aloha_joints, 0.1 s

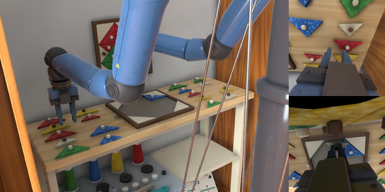R joints -23 25 73 -4 -87 18, 591 -11 64, 20 2 -98, 8 -100 0, 13. L joints 16 13 89 0 -102 156, 499 335 49, 0 0 -100, 14 99 0, 36. Torso joints 722. Base. Camera -442 573 490, 80 -48 -37, -53 -85 -6
[0.276, 0.225, 1.562, -0.001, -1.786, 2.724, 0.38, -0.407, 0.438, 1.280, -0.065, -1.523, 0.322, 0.13, 0.722, 0.000, 0.000, 0.000]

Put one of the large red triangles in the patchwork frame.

[0.343, 0.237, 1.516, -0.001, -1.752, 2.736, 0.38, -0.416, 0.456, 1.215, -0.044, -1.471, 0.220, 0.00, 0.722, 0.000, 0.000, 0.000]
